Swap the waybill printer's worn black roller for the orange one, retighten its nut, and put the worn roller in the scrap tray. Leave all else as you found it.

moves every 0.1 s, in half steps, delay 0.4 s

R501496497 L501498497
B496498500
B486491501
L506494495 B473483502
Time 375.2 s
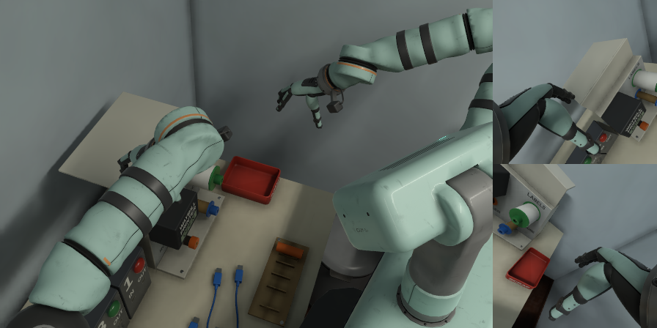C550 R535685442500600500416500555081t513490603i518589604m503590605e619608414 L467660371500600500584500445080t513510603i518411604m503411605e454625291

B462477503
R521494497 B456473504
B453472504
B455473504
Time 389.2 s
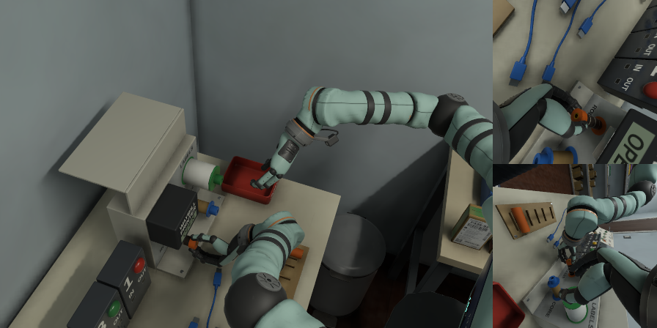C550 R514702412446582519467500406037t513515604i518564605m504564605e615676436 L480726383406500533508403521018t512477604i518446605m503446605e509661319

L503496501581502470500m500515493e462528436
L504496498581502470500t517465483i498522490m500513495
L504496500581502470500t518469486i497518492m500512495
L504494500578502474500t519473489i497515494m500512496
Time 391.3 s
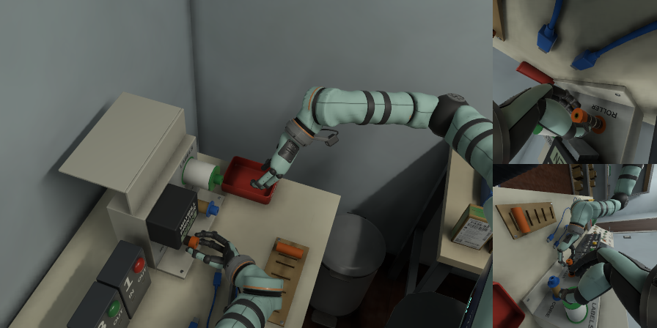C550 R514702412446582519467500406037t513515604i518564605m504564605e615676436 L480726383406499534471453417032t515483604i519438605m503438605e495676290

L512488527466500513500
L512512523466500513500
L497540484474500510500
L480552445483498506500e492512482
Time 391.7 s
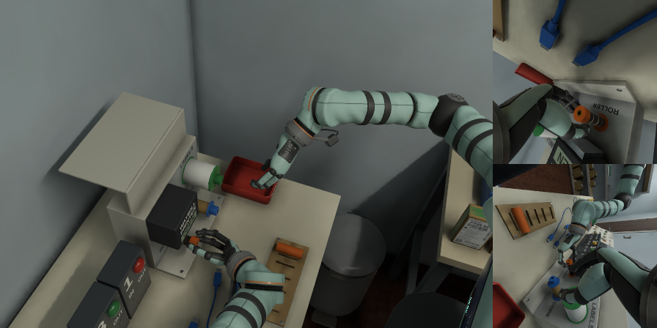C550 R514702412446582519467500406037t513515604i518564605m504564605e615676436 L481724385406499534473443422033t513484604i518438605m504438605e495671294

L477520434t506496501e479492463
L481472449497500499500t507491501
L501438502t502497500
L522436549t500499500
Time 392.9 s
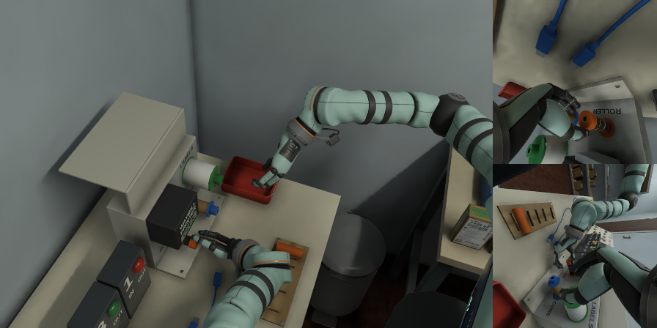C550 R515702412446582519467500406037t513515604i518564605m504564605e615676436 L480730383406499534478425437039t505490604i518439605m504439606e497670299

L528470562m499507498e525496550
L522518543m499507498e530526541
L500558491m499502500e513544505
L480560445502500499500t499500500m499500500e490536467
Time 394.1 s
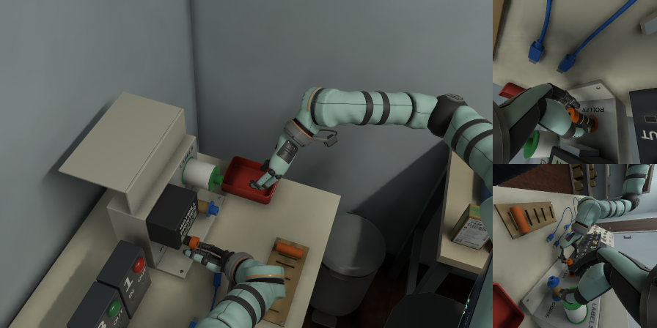C550 R514702412446582519467500406037t513515604i518564605m504564605e615676436 L480723382406500534477426437038t513483605i519431606m503433606e494664297

L476522432e476506452
L481474449t508492500e473474460
L503440501t502497500e490460498
L522438549t500499500e512468536
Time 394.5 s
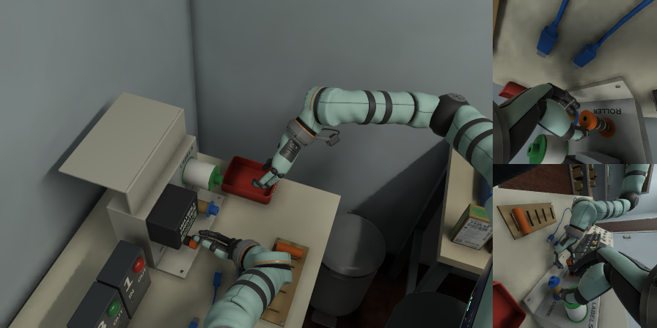C550 R515702412446582519467500406037t513515604i518564605m504564605e615676436 L481730383406499533478426437039t506490605i517438606m503439605e496670299

L527470565
L520518544m500506498
L500556491m500501500
L480560445
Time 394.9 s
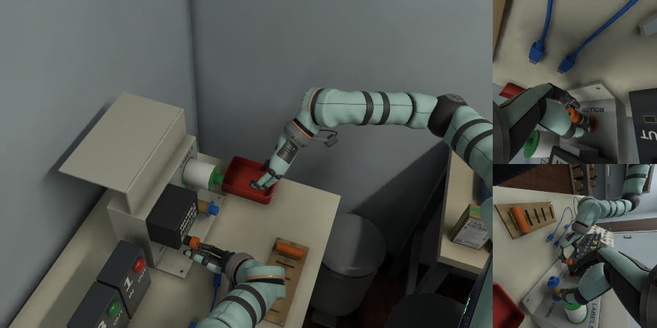C550 R514702412446582519467500406037t513515604i518564605m504564605e615676436 L480723382406500534477426437038t513483605i519431606m504433606e494663297

L476522432t505498500e475502454
L482474451t509492500e475470463
L503438503t503497500e491460500
L523434547t500499500e510466533
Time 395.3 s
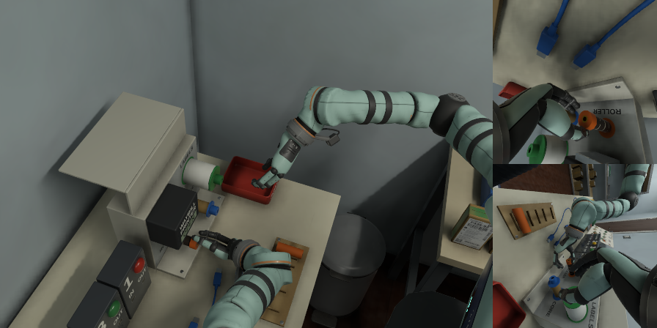C550 R515702412446582519467500406037t513515604i518564605m504564605e615676436 L481730383406499533478426437039t506490605i517438606m503438605e496670298

L523462551m499508498e517488538
L513498529m499507498e516510526
L507514506m500502499e510516513
Li500501500
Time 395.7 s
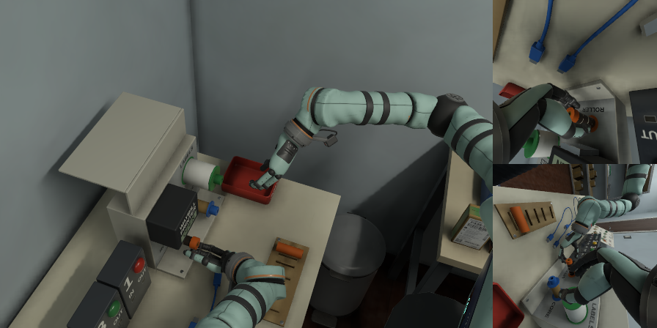C550 R514702412446582519467500406037t513515604i518564605m504564605e615676436 L480723382406500534477426437038t514483605i519431606m504433607e494663297

L498500496
Lm500499501
L503498501
L507506510
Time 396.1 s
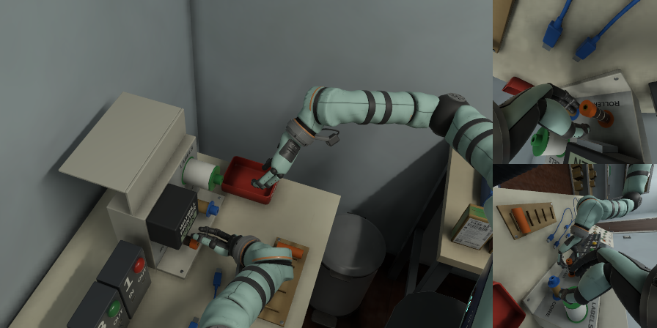C550 R514702412446582519467500406037t513515604i518564605m504564605e615676436 L482723386406499533478426437031t513483605i517438606m503439605e496665301

L508518514
L494538483
L479550444
L476518432499500498500t507498500
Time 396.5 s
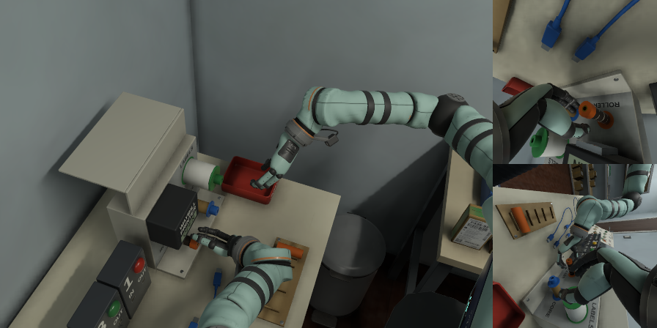C550 R514702412446582519467500406037t513515604i518564605m504564605e615676436 L482724387406499534478426437032t513483605i517439606m503438606e497666302

L481474449t511490500e474470461
L501438502t503496500e491454500
L522436549t500499500e512464536
L526470563m499507498
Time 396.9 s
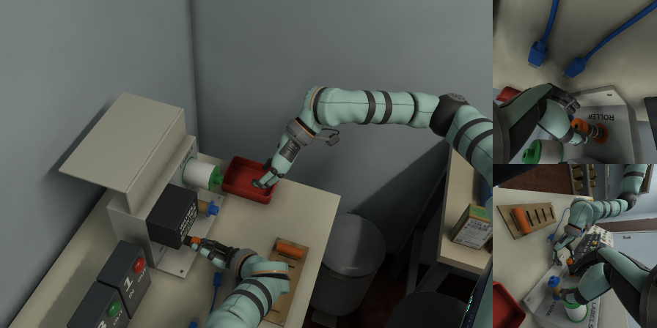C550 R515702412446582519467500406037t513515604i518564605m504564605e615676436 L480731379406500534478426437035t510486605i517439606m503438606e495670296

L520518544m499506498
L500556491m500502499
L482560445
L476520432m500499501
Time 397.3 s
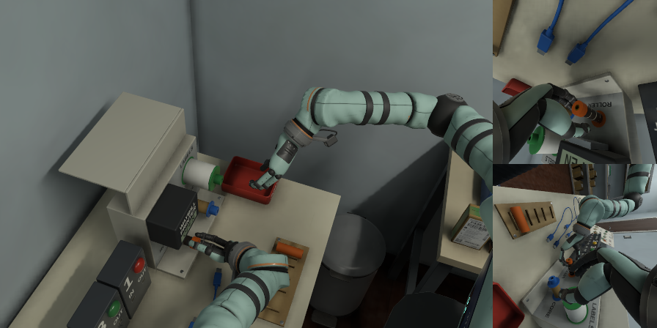C550 R514702412446582519467500406037t513515604i518564605m504564605e615676436 L481722386406500534478425437033t513483605i518436606m504437606e496663301

L481474449497502499500t510491500e473468464
L502442505485500505500t503496500e497444519
L525440555472500510500t501499500e528448566
L529478564467500515500m499506499e545478581
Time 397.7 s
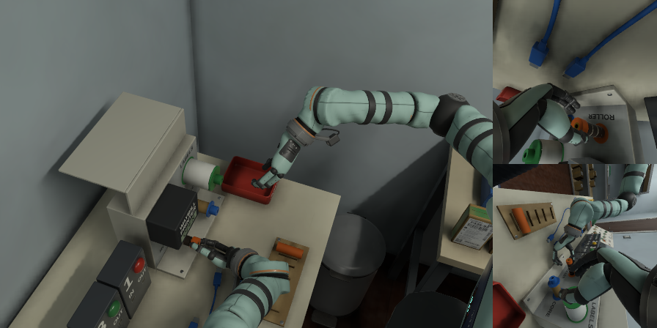C550 R514702412446582519467500406037t513515604i518564605m504564605e615676436 L480731379406500534478426437035t510486605i517439606m504439605e495669296

L521528541467500515500i499506499m500504499e549514570
L501544493466500513500
L484530455466500513500
L482502455466498513500
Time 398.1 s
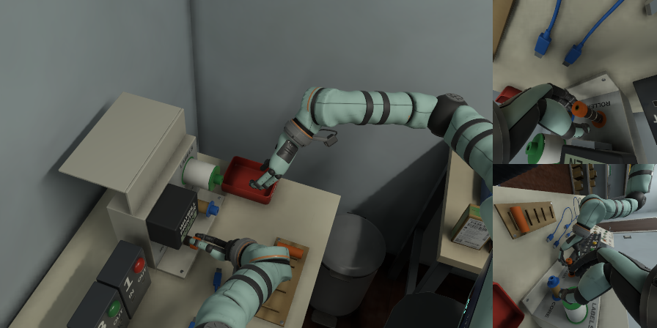C550 R514702412446582519467500406037t513515604i518564605m504564605e615676436 L482723386406500534483414452033t513483605i518437606m503437606e499660306

L490480474462498513500t508495500
L499478494439500521500t507493500
L505486506421498529500t502497500
L508492507445498520500t500499500
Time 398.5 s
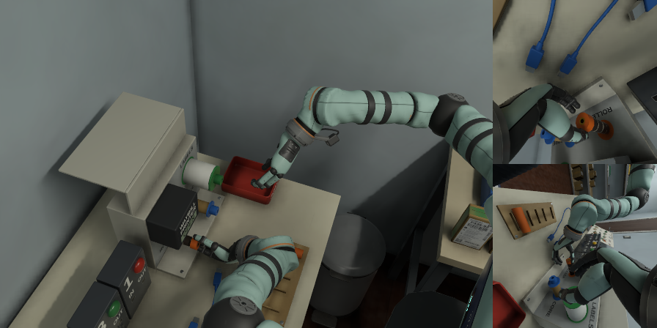C550 R515702412446582519467500406037t513515604i518564605m504564605e615676436 L481729382406499534493403476037t508489605i518439605m504439605e502661310

hold
L500496496498500501500
L499496494
Lt499497500i500502500m500503500
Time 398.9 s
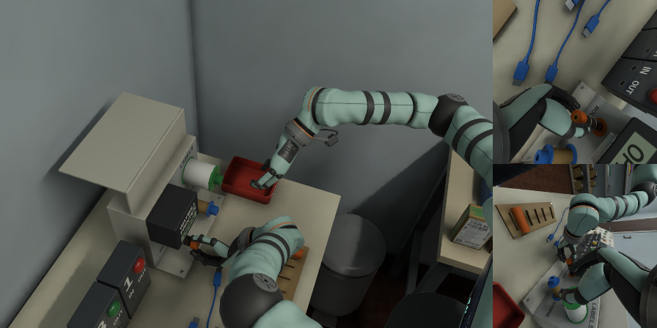C550 R515702412446582519467500406037t513515604i518564605m504564605e615676436 L481726383406500534508403522031t514483605i518439605m504439605e510659320

L501496497t499495500i500504500m500505500
L500496496501500502500i500504500m500505500
Lt500495500i500504500m500505500
Lt500501500i500504500m500505500
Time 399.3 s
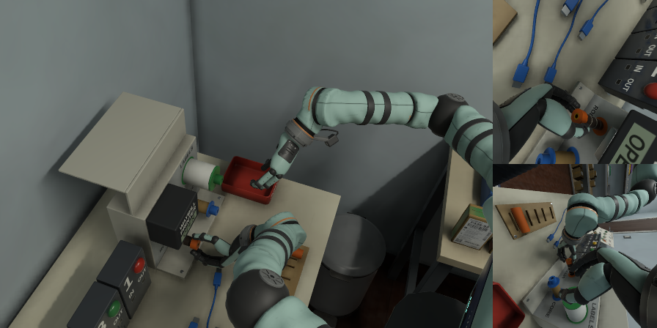C550 R514702412446582519467500406037t513515604i518564605m504564605e615676436 L481726382406500534508403523030t513482605i518439605m504439605e510659320

Lt500501500i500504500m500501500
Lt501496499i500501500m500501499
Lt501489498i500503499m500502499
Lt502484496i500505498m500504498
Lt501489498i500505499
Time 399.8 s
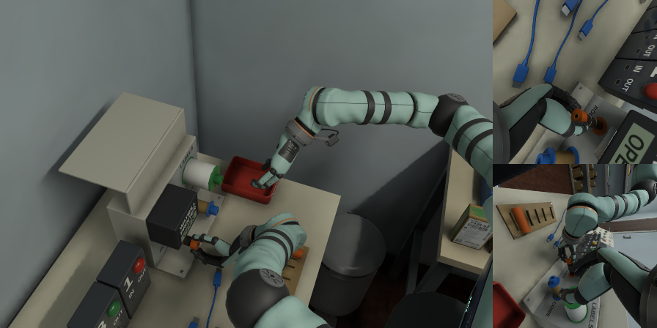C550 R514702412446582519467500406037t513515604i518564605m504564605e615676436 L481726382406500534509403523023t512481605i518445605m504444606e510659320

L500496496507500497500
L500498496535500486500
L501498497565500475500
L501498497577500472500t501490497i499505498e452498447
L499498498581500470500t501489497i499506498m500505499
L501498497581502470500t501488496m500506498
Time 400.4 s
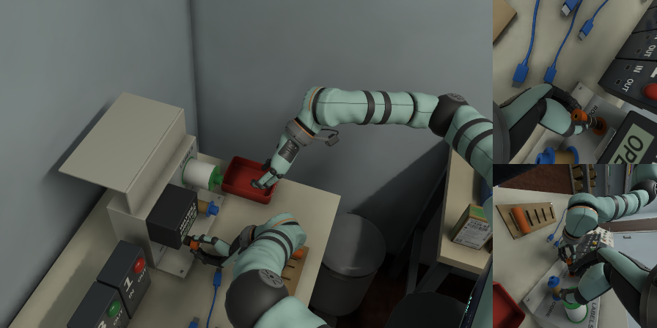C550 R514702412446582519467500406037t513515604i518564605m504564605e615676436 L480726382406499534507402517020t513477605i518445605m503444605e507659317

L501498497581502470500t502487496i500507498
L501498497581502470500
L501498497575502473500t501488497e488564440
L505496496547502483500t500488497
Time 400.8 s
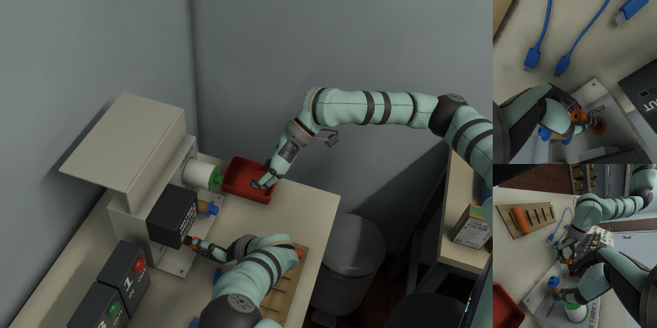C550 R514702412446582519467500406037t513515604i518564605m504564605e615676436 L480726382406499533486410459020t512477604i518445605m503444605e497662304

L506496495517502494500
hold
Lt499493498i499505498m501505498
hold
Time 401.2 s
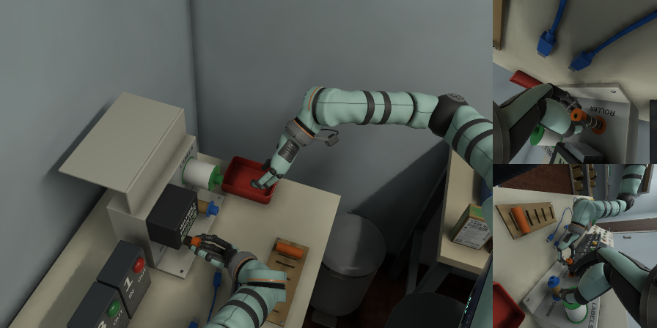C550 R514702412446582519467500406037t513515604i518564605m504564605e615676436 L481727382406500533471450418019t513476604i518445605m503444605e494673291

Lt499492498i499505499
R499498494 L503496497
R488502483501500502500 L510496493
R474508472502500504500 L519496489
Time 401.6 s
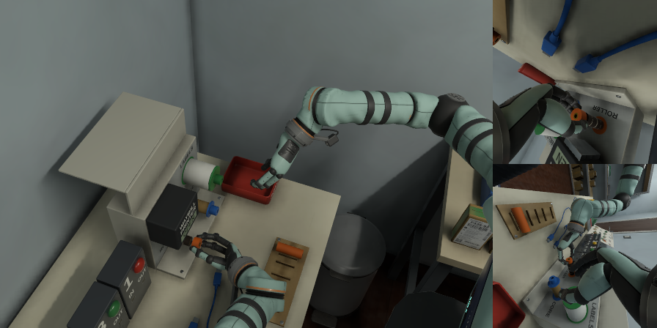C550 R514702412446582519467500406037t513515604i518564605m504564605e615676436 L481726382406500534470453417020t513477604i518445605m503444605e494674291

R461516463502500505500 L530496484
R453522453503500507500 L537494481
R444526444504502509500 L533482466496500502500
R439530438504502509500 L522468451491500504500
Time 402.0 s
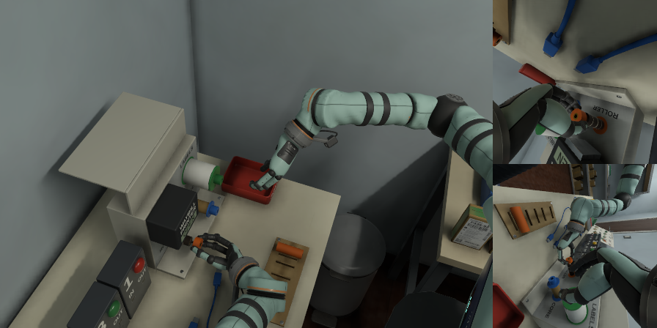C550 R512703410445581520467500406037t513515604i518564605m504564605e612677435 L483726381406500534470453417020t512477604i518445605m504444605e494675290

R436528435504500509500 L504452437487500506500e475458463
R436528437503500512500 L490440428485498507500t501489497i500506498e470438452
R444526444502500510500 L482438427485498507500t501488497i500507498m500506498
R454520452503500507500 L482440431485500507500t501487497
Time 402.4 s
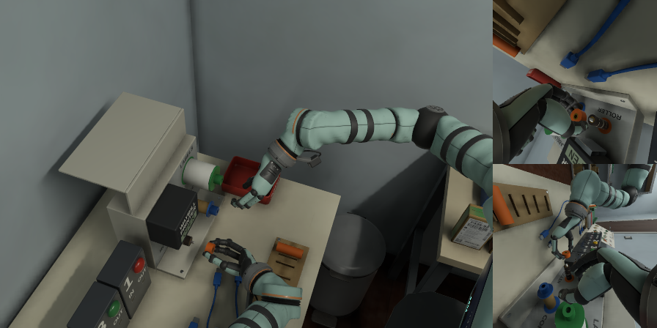C550 R501709400441578522466500406037t513515604i518564605m504564605e601684429 L490724376406500534470451418020t512477604i518445605m504444605e493674286

R465516461503500507500 L484446441487500506500
R474512472502500505500 L489454450489498505500
R487506486 L492464462491498504500
R498500495 L494472472493498503500
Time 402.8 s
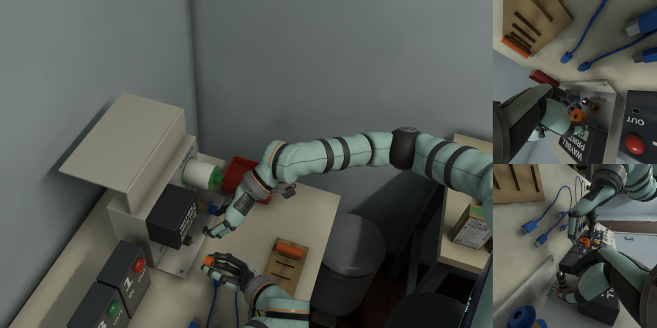C550 R487715387436573523466500406037t513515604i518564605m504564605e589690420 L488712360406500534473441424020t512477604i518445605m504444605e487661274

L498484486t501490497i499505498
L500494496t501492498i499504499m500505499
hold
hold
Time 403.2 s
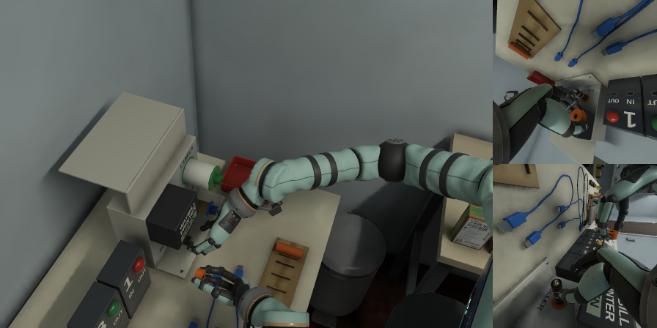C550 R482718382434571524466500406037t513515604i518564605m504564605e586692416 L485703350406500534475434429019t512477604i518445605m503444605e486653265

hold
hold
R503496501 L503496501
R503496503 L503496503
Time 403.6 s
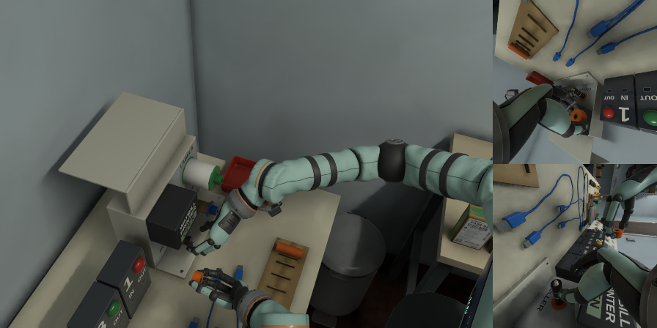C550 R482718382434571524466500406037t513515604i518564605m504564605e586692416 L485703349406500534475433430020t513477604i518445605m503444606e486653265

hold
hold
hold
R492508501501500502500
R483518506
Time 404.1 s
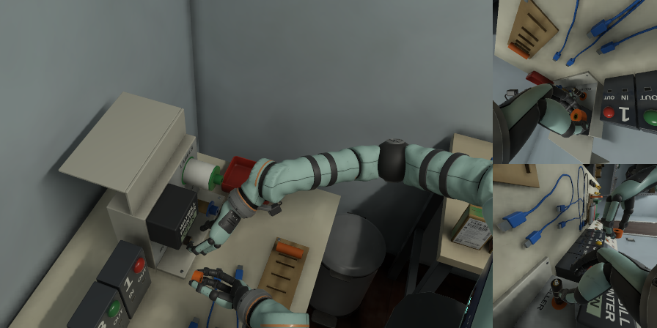C550 R482718382434571524466500406037t513515604i518564605m504564605e586692417 L485702350406499534475433430020t513477604i518445605m503444606e486653265

R477524508
R476524506
R483518506501502502500
R489510505
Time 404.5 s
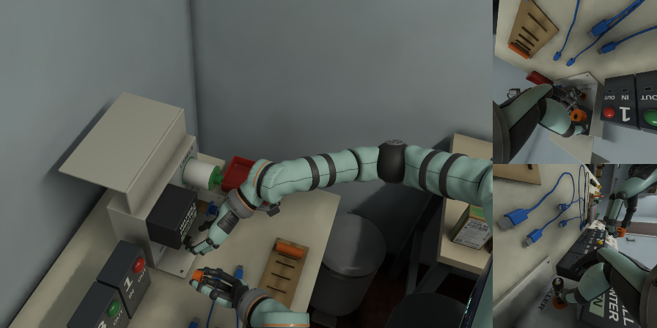C550 R480720383433571524466500406037t513515604i518564605m504564605e585693415 L485702350406499534475433430020t513477604i518445605m503444606e486653265

R495502502 L504496498t499491498
R500498500
hold
hold
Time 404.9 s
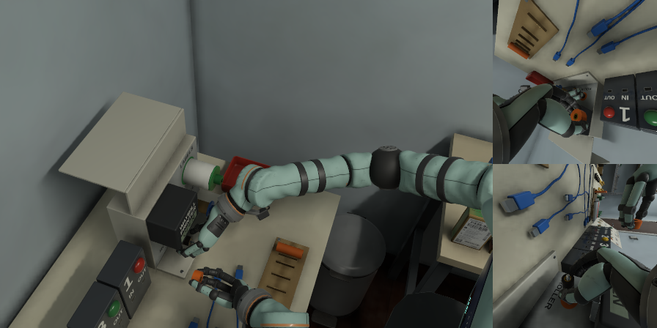C550 R476725384433570525466500406037t513515604i518564605m504564605e582694412 L485702350406500534475433430020t513477604i518445605m503444606e486653265

Rt500503500i500497500m500498500
Rt500506500i500495500m500496500
Ri500495500m500496500
Rt500505500i500494500m500496500
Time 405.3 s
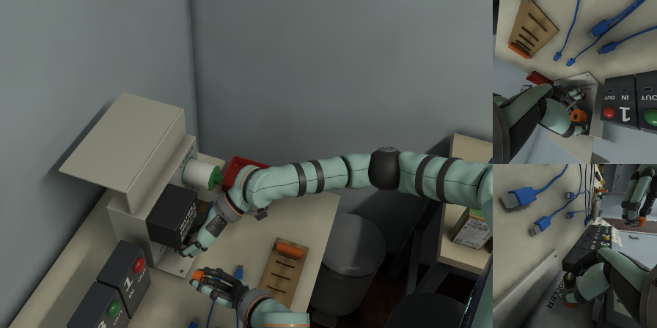C550 R475726385433570525465500406037t513515604i518564605m504564605e582694412 L485702349406499534475433430020t512478604i518445605m503444606e486653265

Rt500504500i500494500m500496500
Rt500504500i500494500m500496500
Rt500504500i500494500m500496500
Rt500504500i500494500m500496500
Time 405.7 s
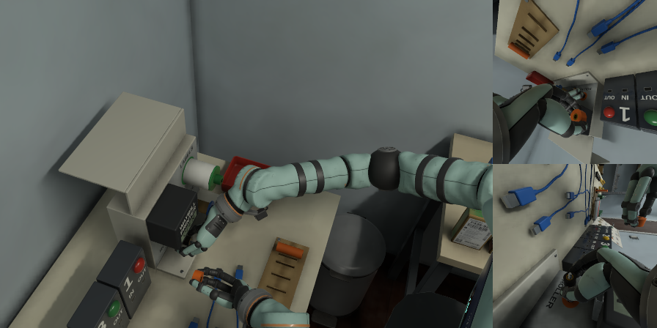C550 R475726385433570525465500406027t513520604i518558605m504560605e582694412 L485702349406499534475433430020t512478604i518445605m503444606e486653265

Rt500499500i500499500m500496501
Ri500500499m500496500
Rm500495500
Rt500506499i500494499m500499499
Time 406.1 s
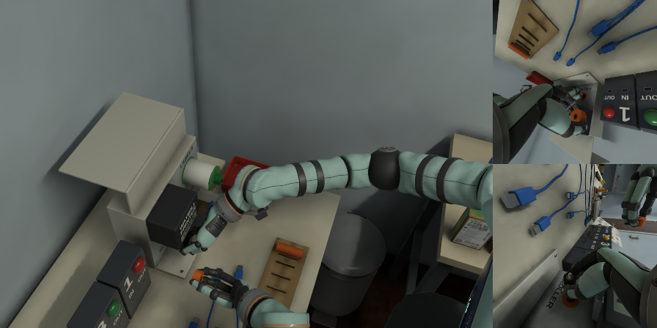C550 R475726385433570525465500406019t513523605i518553606m504555605e582694412 L485702349406499534475433430020t512478604i518445605m503444606e486653265

Rt501513497i499489497m500497498
Rt501518495i499487496m500496497
Rm500495498
hold
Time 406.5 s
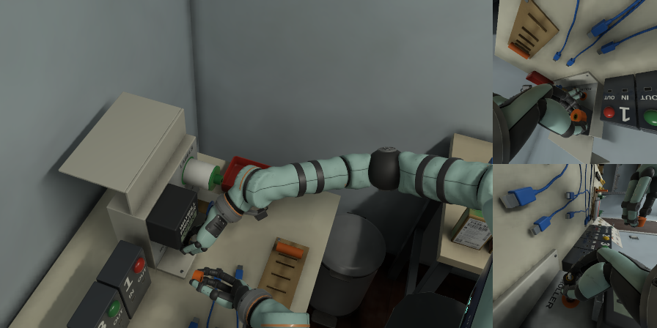C550 R475726384433570525465500406019t513521605i518553605m504552606e582694412 L485702349406499534475433430020t512478604i518445605m503444606e486653265

R505496498t502516495i500488496
R516496493
R532496488t502517495
R545496484i499488496
